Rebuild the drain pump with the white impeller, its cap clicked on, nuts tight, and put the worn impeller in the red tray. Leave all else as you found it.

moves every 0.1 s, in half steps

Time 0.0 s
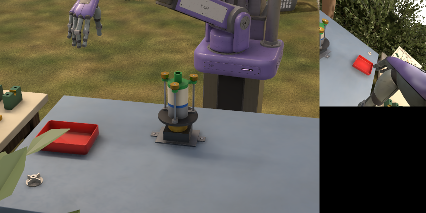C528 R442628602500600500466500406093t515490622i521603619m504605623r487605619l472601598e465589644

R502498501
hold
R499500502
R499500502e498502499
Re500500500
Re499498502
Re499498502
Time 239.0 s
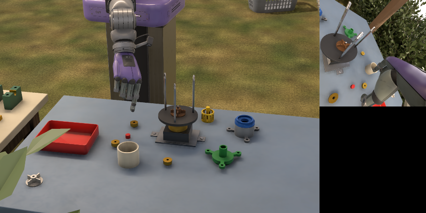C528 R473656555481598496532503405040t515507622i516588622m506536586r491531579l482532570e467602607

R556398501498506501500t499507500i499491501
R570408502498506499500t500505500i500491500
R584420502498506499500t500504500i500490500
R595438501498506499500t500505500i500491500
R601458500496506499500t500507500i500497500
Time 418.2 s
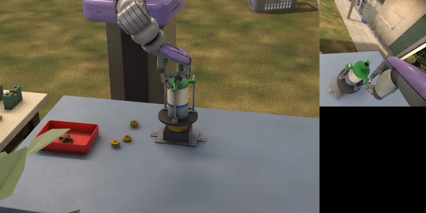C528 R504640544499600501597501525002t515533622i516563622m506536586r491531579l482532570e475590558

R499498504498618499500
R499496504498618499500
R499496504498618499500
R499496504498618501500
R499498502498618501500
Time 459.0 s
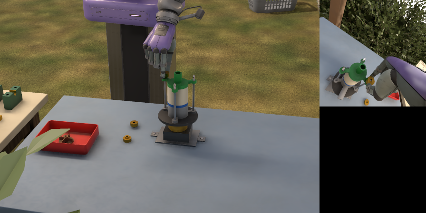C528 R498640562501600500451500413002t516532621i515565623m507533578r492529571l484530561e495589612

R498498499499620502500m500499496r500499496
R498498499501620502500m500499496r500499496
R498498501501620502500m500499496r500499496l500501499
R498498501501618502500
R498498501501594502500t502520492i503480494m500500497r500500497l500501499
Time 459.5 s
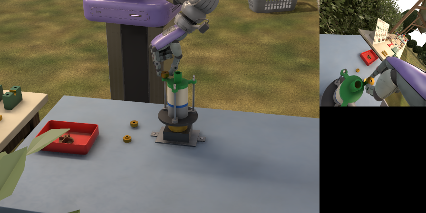C528 R498640562500600499400500497002t516531622i515564622m507532573r492528566l483531558e513589592

R498498499502550501500
R498498501
R498498501502502501500t502521492m500501498r500501497
hold
Rt502516494i502485496m500500499r500500498
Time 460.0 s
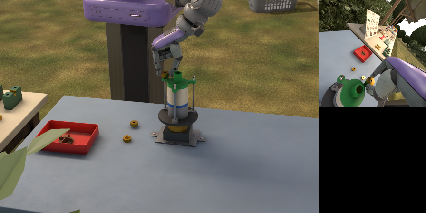C528 R498640562500600500400500510003t515531622i516564622m507533570r492529564l483531557e515589586

R498498501500494500500t501505498i501495499m500500501r500499500
R498498501500482500500t500499500i500501500m500499501r500499501
R498498501500446500500r500500501
R498498501500408500500t500499500i500501500
R499498504500386500500i500501500
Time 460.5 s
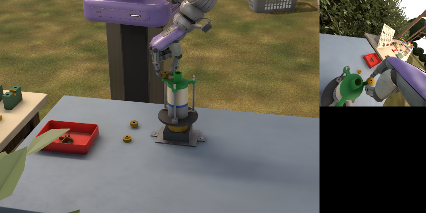C528 R498640562499600501406500465006t516528622i515565622m507532571r492528566l483531557e512589595

R499498504498382499500t500498500i500503500
R499498504499382498500t499497500i500503500
R497498503499382498500
R498498501499380498500m500501503r500500503l500500502
R498498501499380498500t500502500i500503500m499505516r499503512l499502514
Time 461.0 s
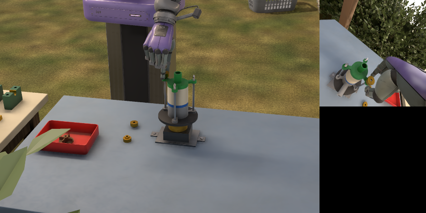C528 R498640562499600501483501401011t515525622i515569623m507532573r492528568l483531558e493589613

R499496502497382497500t500505500i500499500
R498496501497388497500t500505500i500495500
R498496499497424497500t500505500i500493500
R498496499499462498500t500501500i500501500m500500501l500500501
Rt501508497i501496499m500499498r500499498l500499499
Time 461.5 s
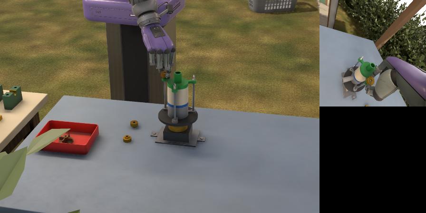C528 R498639562499600500548500412008t515529622i515568623m506536587r491531578l482532570e476589610

R499498502501502498500t501516494i502488497m500498496r500499496l501499496
R498498501501512498500t502520492i503482495
R498498501500524500500t501512496i501490498m501498496r500499496l502500496
R499498502500558500500t501506498i500496499m501498496r500499496l502500496
R499498502500592500500m500498496r500499496
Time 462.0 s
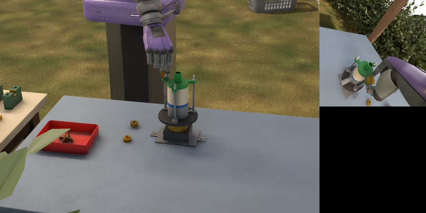C528 R498640562500600500521500402003t515532621i516566622m507534581r492530573l484532564e480589612

R499498502500614500500t502507498i501495499m500499496r500499496l501499496
R500498500499618502500t502509497i501492498m500499496r500499496l500499496
R500498500499618502500t502511497i501490498m500499496r500499496
R498498499499618502500t503513495i501488497m500499496r500499496l500500497
R498498499499620504500t503515495i501486497m500499496r500499496
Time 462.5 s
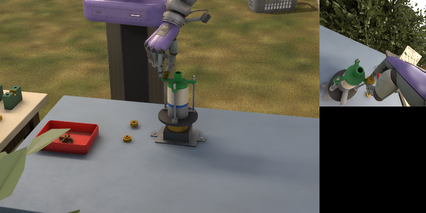C528 R498640562501600500427501432002t515532621i516565622m507532575r492528568l483531558e502589608

R498498499501620502500t504517493i502485496m500500496r500500496l500500498
R498498499501618502500m500500497
R496496499501610502500t503514495i502488497
R498496499501568502500t501505499i500496500m500500501r500500501l500500501
R496496501502514501500t501500500i499501500m500500502
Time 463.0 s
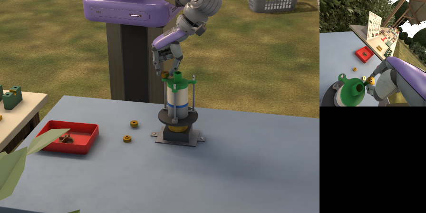C528 R498640562500600499400500506003t513531621i516565623m507532572r492528566l483531557e515590587

R496498501502452499500t501499500
R498498501502408501500i500501500
R499498504500388500500i500502500
R499498504500380500500
R497498503500380500500
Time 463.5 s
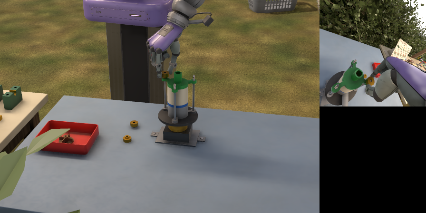C528 R498640562499600501428500430006t515529621i515567622m507532574r492528567l483531558e506589604

R498498501498380499500
R498498501499380498500i500499500
R498498501499382498500t500499501i500504501m499504513r499503511l499502513
R498498501499382498500t500502500i500502500
R498496501497388497500t501511498i501492499m500503508r500502506l500501508
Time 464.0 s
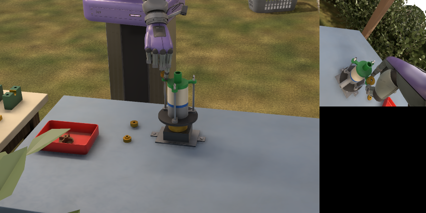C528 R498640562498600501523501403008t515530622i515569623m506535585r491531577l482532568e484589613

R498496499497422497500t502520493i502481496m500499497r500499497l501500498
R498496499497462497500t502521492i502480495m500498496r500499496
R498498499501490498500m500498496r500499496l502499496
R498498501501502498500t501521492m500499496r500499496l501500496
R498498501501510498500m500499496r500499496
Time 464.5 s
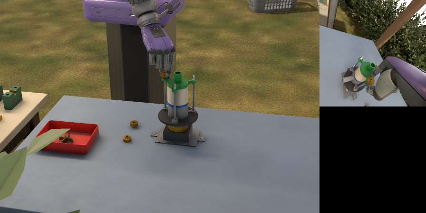C528 R498640562500600500546500411003t515532622i515566622m506533579r492529572l483531562e476590610

R498498501500522500500m500499496r500499496l501500496
R498498499500558500500m500499496r500499496l501500496
R499498502500594500500m500499496r500499496
R499498502500614500500m500499496r500499496l500500498
R500498500499618502500t504520492m500499496r500500496l500500499
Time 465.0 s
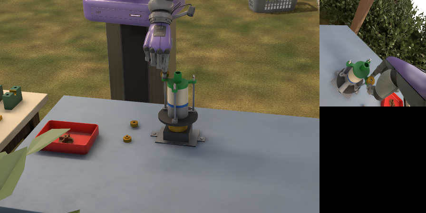C528 R498640562501600501480501402001t513533621i515565622m507532574r492528567l484531557e488589614

R498498499499618502500
R498498499499618502500t505520492m500500497
R496498499499620502500
R496498499501620502500
R496498499501620502500
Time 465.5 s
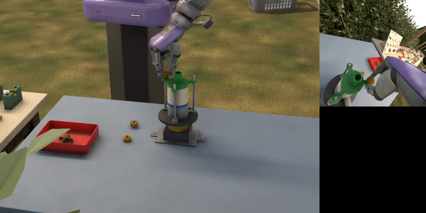C528 R498640562500600499405500467002t513532622i515564622m507532570r492528565l483531557e510590600

R498498499504612501500
R496498501504574501500
hold
R495498503502506501500
hold
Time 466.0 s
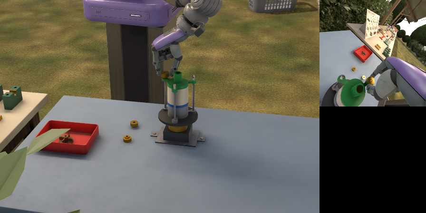C528 R498640562500600500401500510002t513532622i515564622m507532570r492528565l483531557e515590586

hold
R498498501500500500500
Rt506521491i502485496r500501498
Rt507522491
hold
R498498501502496499500t504513495i502491498r500500499
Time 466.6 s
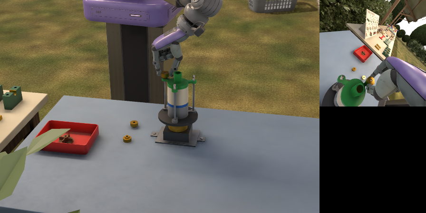C528 R498640562499600499401499510002t514532622i515565622m507532570r492529565l483531557e515590586

R496498501502492499500t500502500i500498500r500499500
R494498500502472499500t499499500i500501500
R496498501502432501500
R497498503500398500500t500500499i500501500
R497500503500384500500i500501500
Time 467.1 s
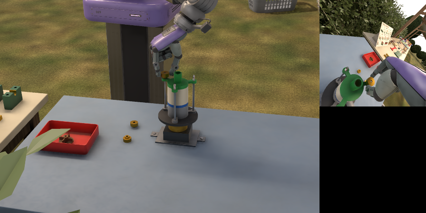C528 R498640562500600500405500469006t513528622i515566622m507532570r492528566l483531557e512589596

R497498503500380500500t500500499i500502500
R499498504500380500500t499499500i500501500
R499498504499380498500i500499500
R499500504499380498500
R498498501499382498500t502503500i499503500m499504517r499504512l499501514
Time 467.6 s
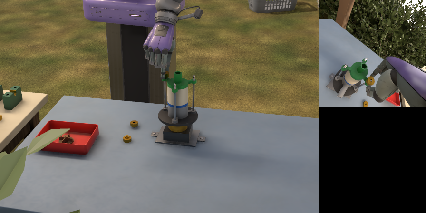C528 R498640562499600501479501402007t513527622i516567623m507532570r492528566l483531557e491589613

R498498501499382498500
R496496501497396497500t502505499i500498500m500504513r499503509l499501511
R498496499497436497500t502511496i502489498m500501500r500500499l500501501
R498496499499472498500t503517494i503481496m501498496r500499496l501499496
R499498502501494498500t503518493i503482495m500498496l502499496
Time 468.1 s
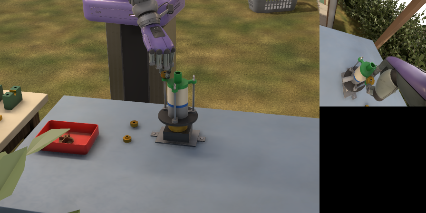C528 R498640562499600499547500412004t515532621i516565622m506535583r492531576l482531567e476590610

R499498502501504498500t502518493i502484496m500498496r500499496l502500496
R499498502500512500500i502484496m500499496r500499496l501500496
R499498502500532500500m500499496r500499496l501499496
R499498502500570500500m500499496r500499496l501499496
R499498502500600500500m500499496r500499496
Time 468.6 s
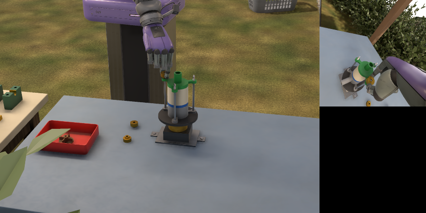C528 R498640562500600500524500403002t514532621i516565622m507533578r492529571l484530561e481590612

R499498502500616500500m500499496r500499496l500500498
R498498499499620502500m500499496r500499496
R498498499499620502500
R498498499499618502500m500500497r500500496l500501499
R496498499499618502500
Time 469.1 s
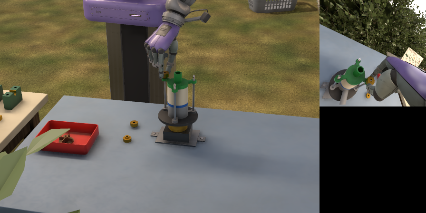C528 R498640562501600500430500429001t514532621i516565622m507532573r492528567l483530558e503590607

R498498499501620502500
R496498499501620502500t504518493m500500498r500500497
R496498499504600501500t502511496i501490498m500500499r500500499
Rt500502500i500499500m500500501r500500501
R496498501502494501500t500499500i500501500m500500501r500500501
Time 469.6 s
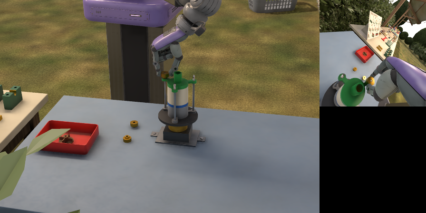C528 R498640562500600500400500506003t513531621i516565622m507532571r492528565l483531557e514589587

R497498503500436500500
R497500503500398500500t501500499i500501500
R497498503500384500500i500502500
R498498501500382500500t500500499
R498498501498382499500
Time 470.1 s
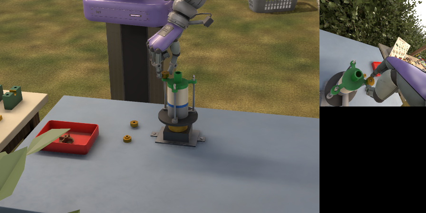C528 R498640562500600501426501433006t515528621i516567622m507532572r492528566l483531557e505589605

R499498504498380499500
R499498504498380499500i500499500
R498498501499382498500t500500501i499503500m499504515r499503512l499502514
R498498501499382498500t500502501i499505500
R496496499497396497500
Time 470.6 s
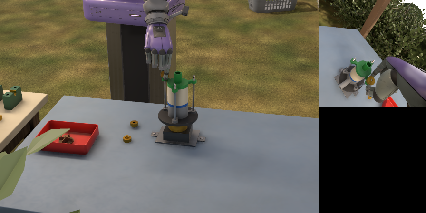C528 R498640562499600501520501402009t515529621i515570623m506534583r492530575l482532567e482590613

R496494499497434497500t501503501i500504501l500501504
R498496499499474498500t500502500i500499500
R499498502t501510497i501490499m500499498r500499497l501499498
R499500502501504498500t502517493i502481496m501498496r500499496l501499496
R498498501501512498500t502519492i502482496m501498496r500499496l502499496
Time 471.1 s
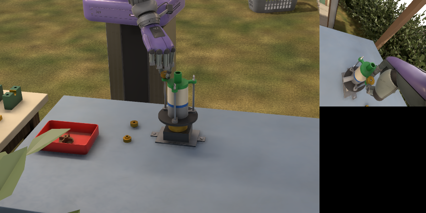C528 R498640562500600500546500411005t515532621i516567622m506535585r491531576l482532568e476590610

R500498500500532500500t502519493i502484496m500498496r500499496l502499496
R499498502500570500500t503519493m500498496r500499496l502500496
R499498502500602500500m500499496r500499496l501499496
R500498500500616500500m500499496r500499496l501499496
R500498500499618502500m500499496r500499496l500499496
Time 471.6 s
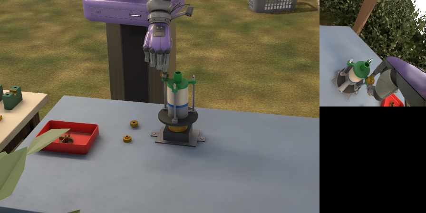C528 R498640562501600501485501401002t513532621i516566622m507533579r492529571l484530562e489590614

R498498499499620502500t505519493m500499496r500499496
R499498498499622502500m500499496r500499496
R499498498499618502500m500499496r500500496l500501499
R496498499501618502500
R496498499501620502500m500500497r500500496l501501499
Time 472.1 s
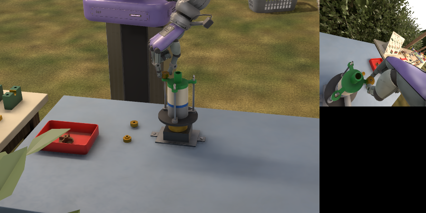C528 R498640562501600500407501463001t513532621i516565622m507531573r492529567l483530558e510590599

R496498499501604502500
R496498499501560502500
Rt507520492i502487497m500501498r500500497
R496498501502504501500
hold
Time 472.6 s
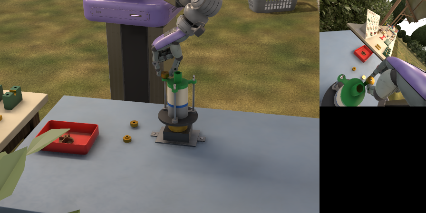C528 R498640562500600500400500509002t513532621i516565622m507532570r492528565l484531556e515590586

R498498501500500500500
hold
hold
hold
Rt505518493
R494498498500496500500t502509497i500493498r500500499
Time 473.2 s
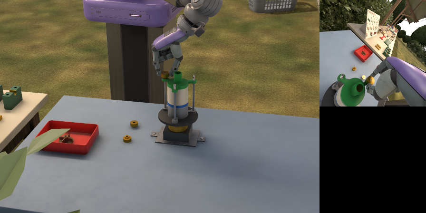C528 R499640562500600500400500509002t514532621i516565622m507533570r492528564l484531556e515590586

R494498498500484500500t500499500i500501500r500500501l501500500
R494498500500446500500r499500500l500500499
R496498501500408500500r500500499l499500500
R495498503500386500500t500501499i500501500r500500499l500500501
R497498503500382500500t500501499i500502500l500500501
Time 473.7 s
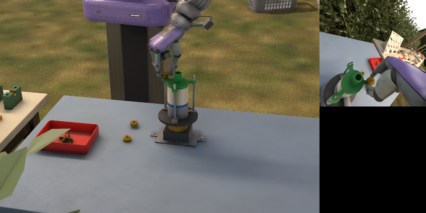C528 R498640562500600501416500446006t514529621i516567622m507533570r492528565l483531556e509590600

R497498503498380499500i500501500
R498498501498380499500i500499500
R498498501498382499500i500498500
R498498501499382498500t501498501i499505501m499504517r499503513l499502515
R498496501499382498500i499502501
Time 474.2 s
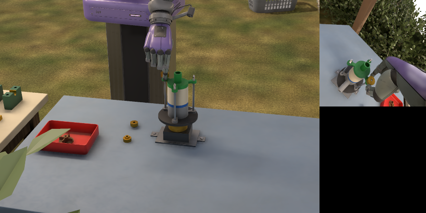C528 R498640562499600501504501400009t515528621i516570623m506534578r492529571l482531563e488590613

R496496501497388497500i499499500
R496496499497424497500i500493499l500501504
R498496499499464498500t500502500i500497500
R499498502t501510498i501491499m500499499r500499498l501500499
R499498504501502498500t501517494i502484496m501498496r500499496l501499496
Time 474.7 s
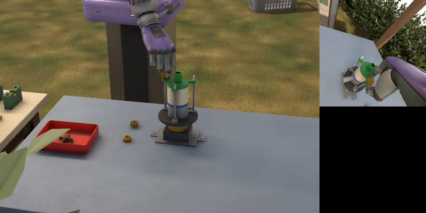C528 R498640562499600500548500412005t516530622i516565623m506536586r491531578l482532570e476590609

R497498503501510498500t502520492i503479494l502499496
R498498501500522500500t502518493m500498496r500499496l502499496
R498498501500558500500t502518493i503479494m500498496r500499496l502500496
R499498504500594500500m500498496r500499496l501499496
R499498502500614500500m500499496r500499496l501499496
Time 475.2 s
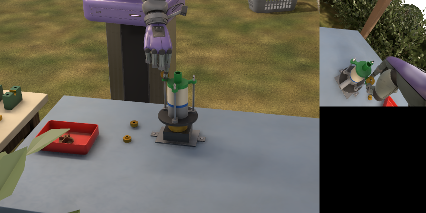C528 R498640562500600500501500400002t515532621i515565623m507533580r492530572l484531563e483590613

R499498502499618502500m500499496r500499496l500499496
R498498501499620502500m500499496r500499496
R498498501499618502500m500499496r500499496l500500498
R498498499501618502500m500499496r500499496l501501498
R498498499501620502500
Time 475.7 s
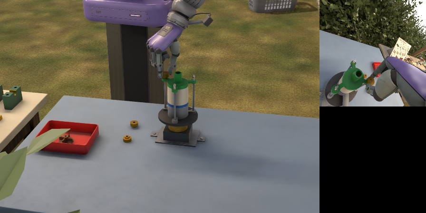C528 R498640562501600500420500440002t515531621i515564622m507532574r492528567l483530558e506590605

R498498501501620502500t502519493m500500497r500500497l500501499
R498498501502610501500t502515495i503485496
R498498501504566501500t501505499i501495499m500500501r500501500
R498498501504510501500t501500500i500501500r500500501l500499501
R498498501502452501500t501500500
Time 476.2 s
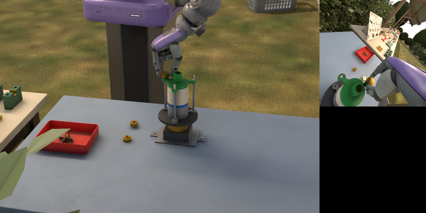C528 R498640562500600500400500500004t515529622i516565622m507532573r492528567l483531557e514590587

R498498501500408500500t501500499i500501500
R499498504500386500500t500500499i500501500
R499500504500380500500t500498499i500503500
R499498502500382500500t499498500i499503500
R498498501501382498500
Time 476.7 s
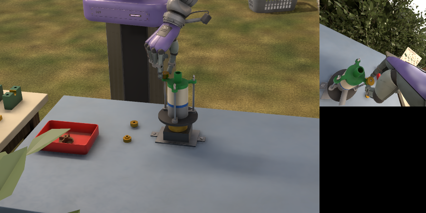C528 R498640562499600501444500417008t515527621i515568622m507532574r492528567l483530558e502590608

R498498501499380498500t500498500m500502506r500500503l500500504
R497498503499380498500t500501501i500503501m499505513r499503511l499502513
R498498501497380497500t500504501i500499501
R498496499497388497500i500497500
R498496499497424497500t500505500i501494499
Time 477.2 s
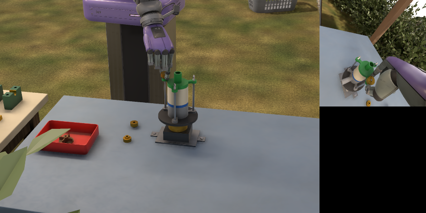C528 R498640562499600500540500408008t515529622i515568623m506536586r491531578l482532570e479590611

R498496499499464498500t500503499
Rt501510497i502490498m501499498r500499497l501500499
R499498502501502498500t501517494i502482496m501498496r500499496l501499497
R499498502501510498500t502521492i503478495l502499496
R499496502500522500500m500498496r500499496l502499496
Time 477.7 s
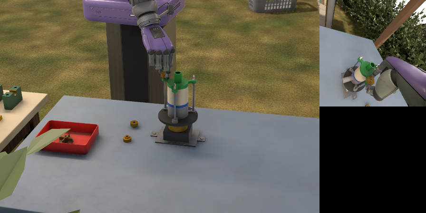C528 R498640562500600500543500410004t515531622i515564623m507535583r491530575l483531566e476590610

R499498504500556500500m500498496r500499496l502500496
R499498504500594500500m500498496r500499496l501499496
R499498504500614500500t504521492m500499496r500499496l501499496
R499498502499618502500m500499496r500499496l501500497
R499498502499620502500t506520492m500499496r500499496
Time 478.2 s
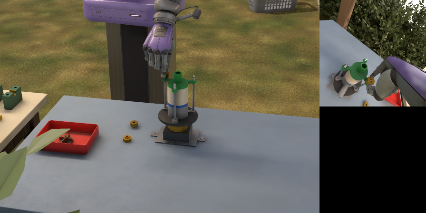C528 R498640562501600500461501408002t513531622i516563622m507533577r492529570l484530560e493590613

R499498502499620502500t506519493i502482495m500499496r500499496l500500498
R499498502499620502500t506517494i502485496m500499496r500499496l500500498
R499498502501620502500t505516494i501487496m500500496r500500496
R498498501501620502500t505514495i501489497r500500496l500501499
R498498499501612502500i501490498m500501498
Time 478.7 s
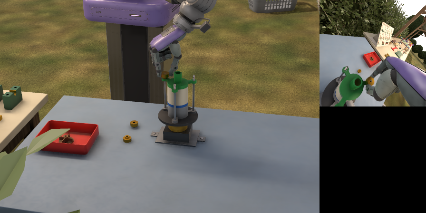C528 R498640562501600499402500478003t514530622i516563622m507532572r492528567l483530557e512590595

R500498500501572502500m500501498r500500497
R498496499502530501500t505518494i502488497
R498496501502506501500t505520493i502484496m500500499
Rt505518493i502486496r500501498
Rt504520492i502483495
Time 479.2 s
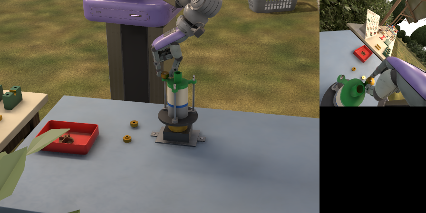C528 R498640562499600500400499509003t515531622i516564622m507533570r492528565l483531557e515590586

R498498501500498500500t502510497i501491498r500500499
R498498501500492500500t499500500i501500500r500499500l500499500
R498498501500466500500t500499500i500501500l500499500
R498498501501426498500l501500500
R498498501501396498500t500500499i500501500l500501500
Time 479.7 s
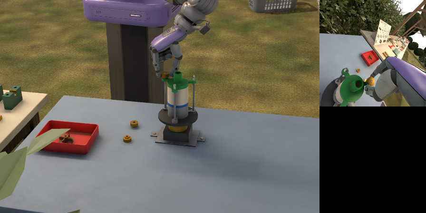C528 R498640562500600501403500475007t516528622i516565622m507533570r492528565l483530556e513590592

R499498504498384499500t500500499
R499498504498380499500t499496500i499505501m500500501r500500501l500500501
R499498504498380499500t499495500m500500503r500501505l500501505
R498498501498380499500t499497500m500502510r500501506l500500507
R499498502499382498500t500499500m500501507r499503507l500501510
